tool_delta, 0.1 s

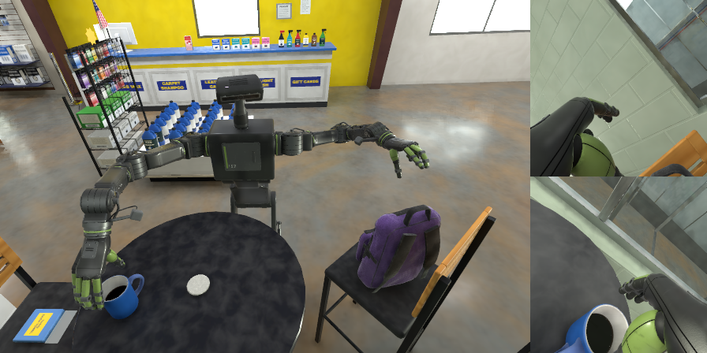R -430 624 408, -1 100 0, -5 -1 -100, 96, tips 15 -13 123, 21 105 124, 4 106 125, -13 107 122, -28 105 102. L 479 536 758, 26 64 -72, -22 76 61, 96, tips 15 12 123, 24 -106 124, 6 -106 125, -10 -40 66, -21 -39 60. Camera 744, -2 58 81, 100 4 0

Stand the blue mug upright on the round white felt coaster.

R500500504t500500500i500500500m500500500r500500500l500500500 L500500500t500500500i500500500m500500500r500500500l501500500
